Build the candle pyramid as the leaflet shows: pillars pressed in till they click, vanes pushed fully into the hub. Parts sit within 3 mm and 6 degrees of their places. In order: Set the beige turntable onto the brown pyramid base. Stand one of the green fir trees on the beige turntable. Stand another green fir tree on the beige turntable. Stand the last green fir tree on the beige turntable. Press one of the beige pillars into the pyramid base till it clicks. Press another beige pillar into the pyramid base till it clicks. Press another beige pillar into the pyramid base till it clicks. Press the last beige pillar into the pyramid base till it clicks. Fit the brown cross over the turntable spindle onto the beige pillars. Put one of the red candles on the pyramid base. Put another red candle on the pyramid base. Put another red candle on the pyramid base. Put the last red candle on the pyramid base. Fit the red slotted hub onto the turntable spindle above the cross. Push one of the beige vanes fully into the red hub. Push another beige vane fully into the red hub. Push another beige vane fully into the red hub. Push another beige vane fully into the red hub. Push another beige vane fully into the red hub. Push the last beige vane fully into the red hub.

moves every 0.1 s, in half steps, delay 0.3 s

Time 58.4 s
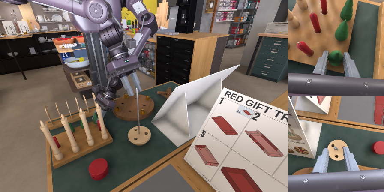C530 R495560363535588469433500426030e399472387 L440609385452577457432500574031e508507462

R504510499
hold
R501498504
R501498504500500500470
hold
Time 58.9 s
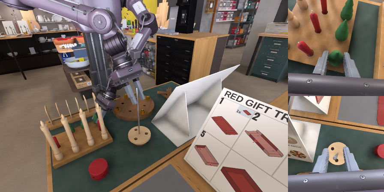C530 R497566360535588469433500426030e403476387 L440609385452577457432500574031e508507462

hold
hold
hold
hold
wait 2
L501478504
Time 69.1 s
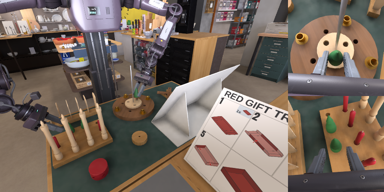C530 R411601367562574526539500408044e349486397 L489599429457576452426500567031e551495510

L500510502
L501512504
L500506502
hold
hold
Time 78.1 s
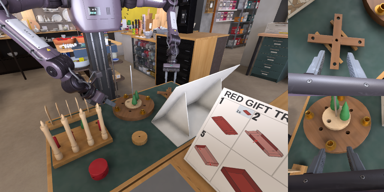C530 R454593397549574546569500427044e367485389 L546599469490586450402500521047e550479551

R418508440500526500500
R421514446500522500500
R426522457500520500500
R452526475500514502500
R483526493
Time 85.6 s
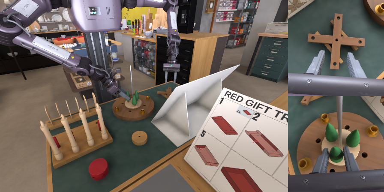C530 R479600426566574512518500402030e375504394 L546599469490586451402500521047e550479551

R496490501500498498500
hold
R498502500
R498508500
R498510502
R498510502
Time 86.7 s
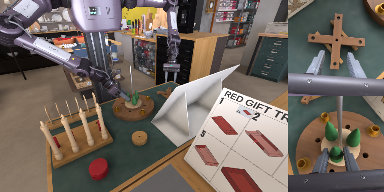C530 R479601426566574513519500402030e375505395 L546599469490586450402500521047e550479551

hold
hold
R496504501
R496502501
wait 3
R496502499
R496502501
R494502503
R496502503
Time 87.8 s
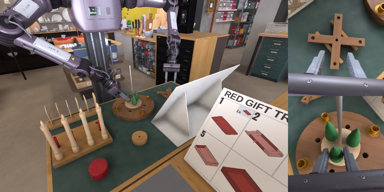C530 R479601426566574513519500402030e375505395 L546599469490586451402500521047e550479551

R498502500
hold
hold
R500502500
R500502498
R497502496
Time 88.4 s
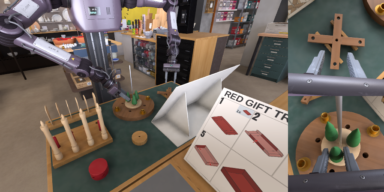C530 R479601426566574513519500402030e375505395 L546599469490586450402500521047e550479551

R495502497
hold
R494500499
R492502499
hold
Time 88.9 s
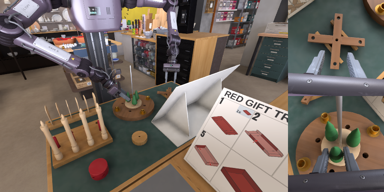C530 R479601426566574513520500402030e375505395 L546599470490586451402500521047e550479551

R494502503
hold
R498502502
R498504502
hold
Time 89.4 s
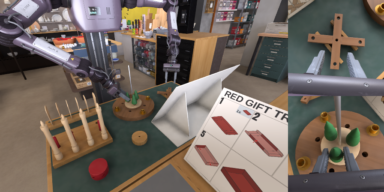C530 R478601426566574512519499402030e374505395 L546599469490586451402500521047e550479551

hold
R498502502
hold
R496502503
R496500503
hold
R501502506
R501502508
R501502506
R503500506
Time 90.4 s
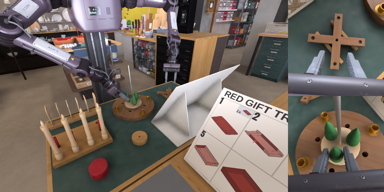C530 R478601426566574512519499402030e375505395 L546599469490586451402500521047e550479551

R505502503
R504502501
R504502497
R503500495500502500500
R503500493
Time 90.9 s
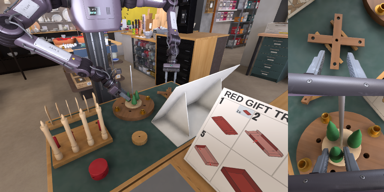C530 R479601427566574513519500402030e375505395 L546599469490586451402500521047e550479551

R503500491
R502500490
R502500488
R500500488
R498500490498500498500
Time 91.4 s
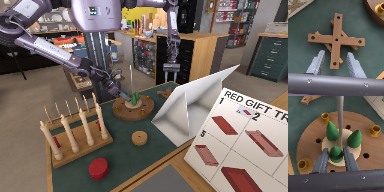C530 R479601426566574513519501402030e376505395 L546599470490586450402500521047e550479551

R497500496
R498500498498498498500
R496500501
hold
hold
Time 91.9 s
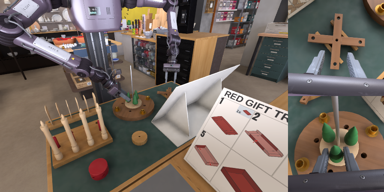C530 R479601425566574513520500402030e375505395 L546599469490586451402500521047e550479551

R496502501
R494502499
hold
R494502501
hold
R496502501500498502500
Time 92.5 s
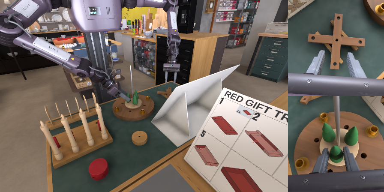C530 R479601425566574513520500402031e375505395 L546599469490586450402500521047e550479551

hold
hold
hold
hold
hold
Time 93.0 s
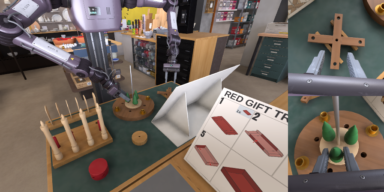C530 R478601425566574514521500402030e375505395 L546599469490586451402500521047e550479551

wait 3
R497502505
R495502505
hold
R495502507
hold
R497502505
R498500502502502500500
hold
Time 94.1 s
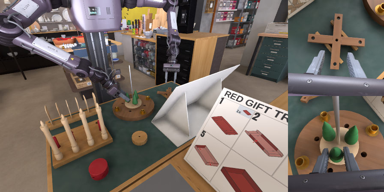C530 R478601426566574513520499402030e374505395 L546599469490586451402500521047e550479551

R498502502500500500500
hold
hold
hold
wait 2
R499502504
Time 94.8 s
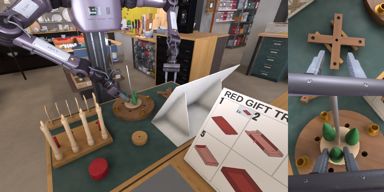C530 R478601426566574513520500402030e374505395 L546599469490586451402500521047e550479551

R499502506
R501500508
R502500510
R502502510
hold
R503500506
hold
R505502503
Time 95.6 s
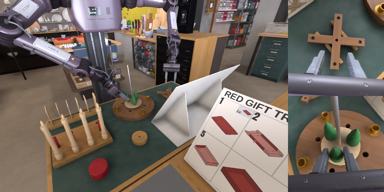C530 R478601427566574512519499402030e375505395 L546599469490586451402500521047e550479551

R504502501
R502502500
R504500497
hold
R505500495
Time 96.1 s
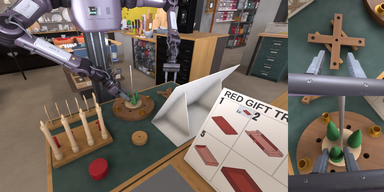C530 R479601427566574513520500402030e375505395 L546599469490586450402500521047e550479551

R507500493
hold
R504500489
R504500489
R502500488
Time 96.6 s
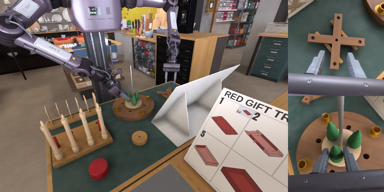C530 R479601427565574514520501402031e376505395 L546599470490586450402500521047e550479551

hold
R501500494498500498500
R500498498
R498500498498498498500
R498500500
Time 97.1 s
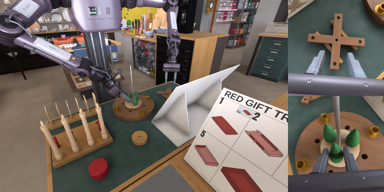C530 R480601426565574514520501402030e376505395 L546599470490586450402500521047e550479551

R496500501
R496500501500498500500
R496502501
hold
R496502499
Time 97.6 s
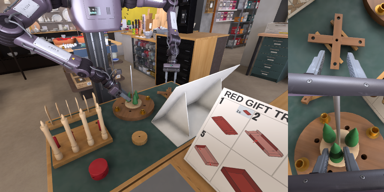C530 R480601425566574514522500402030e376505395 L546599469490586451402500521047e550479551

R495502497
hold
R493502495
hold
R493502495
hold
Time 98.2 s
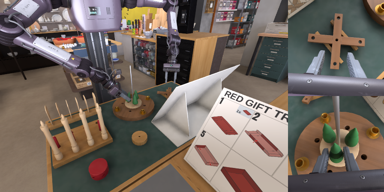C530 R479601425566574515523500403030e375505394 L546599470490586450402500521047e550479551

R496504501
hold
hold
hold
hold
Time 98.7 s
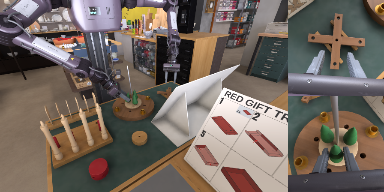C530 R479601425566574515522500403030e375505394 L546599469490586450402500521047e550479551

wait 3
R498500502
R496500503
R496502503
R494502503
R492502503
